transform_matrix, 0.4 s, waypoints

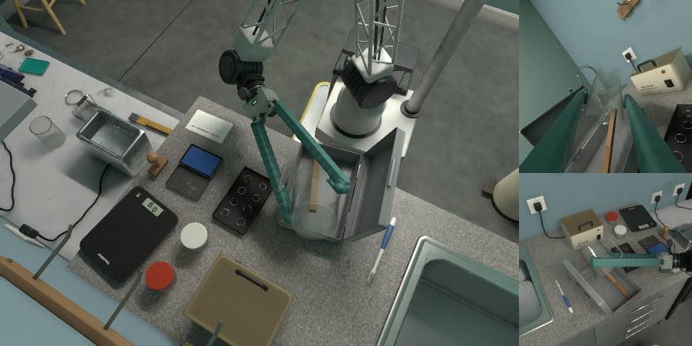R 655 -12 141, 65 76 -10, 53 -54 -65, 119. Camera 975 13 933, -38 -20 -90, -40 92 -3
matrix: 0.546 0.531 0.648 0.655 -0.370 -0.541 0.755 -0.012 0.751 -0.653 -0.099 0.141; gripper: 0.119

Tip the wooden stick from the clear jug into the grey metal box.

matrix: 0.524 0.542 0.657 0.696 -0.380 -0.542 0.750 -0.004 0.763 -0.642 -0.078 0.153; gripper: 0.104
